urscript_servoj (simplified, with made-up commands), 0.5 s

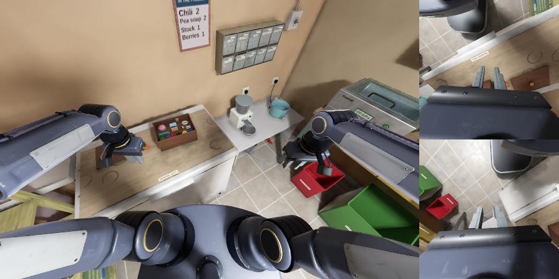R joints -11 -11 -12 121 -24 70 7, 291 -290 263, 0 0 -100, 0 100 0, 27. L joints -1 -10 -3 121 -22 70 5, 292 288 263, 0 0 -100, 1 100 0, 20. Torso joints 581. Base. Head 2 53. Camera 45 3 737, 60 2 -80, 4 -100 0
right: servoj([-0.1856, -0.1894, -0.2090, 2.1157, -0.4129, 1.2302, 0.1239])
right: rq_move(192)
left: servoj([-0.0154, -0.1769, -0.0609, 2.1126, -0.3812, 1.2158, 0.0859])
left: rq_move(208)
set_torso([0.581])
set_base([0.000, 0.000, 0.0000])
set_head([0.0360, 0.9260])

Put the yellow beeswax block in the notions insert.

set_base([-0.004, 0.001, -0.2558])
